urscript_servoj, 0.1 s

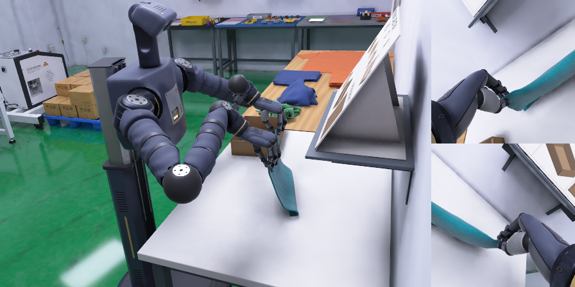R joints 68 49 -70 140 34 -96 78, 463 -145 998, 20 0 -98, 98 1 20, 1, tips 14 36 125, 21 53 126, 4 52 126, -13 47 122, -27 49 109. L joints 54 34 -57 136 25 -106 65, 464 96 997, 20 0 -98, -98 8 -20, 3, tips 16 -35 125, 22 -53 126, 4 -53 127, -13 -47 122, -27 -49 110. Torso joints 682. Base. Camera 573 -1215 1575, -23 88 -42, 97 22 -8
servoj([1.1831, 0.8575, -1.2216, 2.4371, 0.5878, -1.6758, 1.3663]) # right
rq_move(253) # right
set_thumb([0.014, 0.036, 0.125]) # right
set_index([0.021, 0.053, 0.126]) # right
set_middle([0.004, 0.052, 0.126]) # right
set_ring([-0.013, 0.047, 0.122]) # right
set_little([-0.027, 0.049, 0.109]) # right
servoj([0.9465, 0.5947, -0.9883, 2.3803, 0.4442, -1.8439, 1.1355]) # left
rq_move(248) # left
set_thumb([0.016, -0.035, 0.125]) # left
set_index([0.022, -0.053, 0.126]) # left
set_middle([0.004, -0.053, 0.127]) # left
set_ring([-0.013, -0.047, 0.122]) # left
set_little([-0.027, -0.049, 0.110]) # left
set_torso([0.682])
set_base([0.000, 0.000, 0.0000])

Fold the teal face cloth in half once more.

servoj([1.2117, 0.8589, -1.2147, 2.4191, 0.5641, -1.6517, 1.3545]) # right
rq_move(255) # right
set_thumb([0.016, 0.051, 0.121]) # right
set_index([0.020, 0.043, 0.123]) # right
set_middle([0.005, 0.047, 0.124]) # right
servoj([0.9808, 0.5887, -0.9851, 2.3604, 0.4174, -1.8276, 1.1123]) # left
rq_move(255) # left
set_thumb([0.016, -0.048, 0.120]) # left
set_index([0.021, -0.044, 0.123]) # left
set_middle([0.005, -0.047, 0.124]) # left
